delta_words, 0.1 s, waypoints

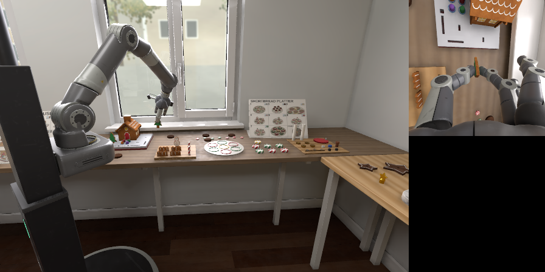R -313 326 1342, -36 90 24, -2 -26 96, 2, tips 0 -14 175, 30 95 176, 0 11 178, -30 94 176. Base. Camera 505, 0 32 95, 100 1 0

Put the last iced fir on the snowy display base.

R left 45 down 14 away 20 tipaway 2 tipleft 1 close 2t500504498i500500500m500493497r500500500 B501500500
